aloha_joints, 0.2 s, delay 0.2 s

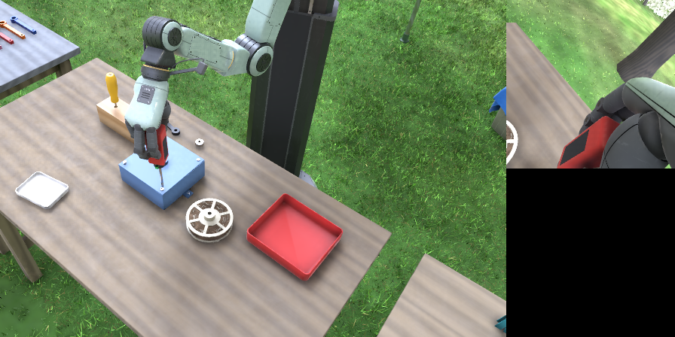R joints 33 17 110 16 -95 -21, 578 -230 243, -2 2 -100, 100 -9 -2, 35, tips 14 27 148, 32 80 149, 8 83 149, -14 52 68. Torso joints 783. Camera 1288 114 1021, -67 -10 -74, -22 97 7
[0.568, 0.292, 1.927, 0.285, -1.650, -0.364, 0.31, 0.014, 0.027, 0.148, 0.032, 0.080, 0.149, 0.008, 0.083, 0.149, -0.014, 0.052, 0.068, 0.783]

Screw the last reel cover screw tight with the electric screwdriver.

[0.639, 0.322, 1.946, 0.309, -1.704, -0.381, 0.17, 0.021, 0.067, 0.134, 0.029, 0.062, 0.143, 0.007, 0.065, 0.142, -0.013, 0.051, 0.068, 0.783]
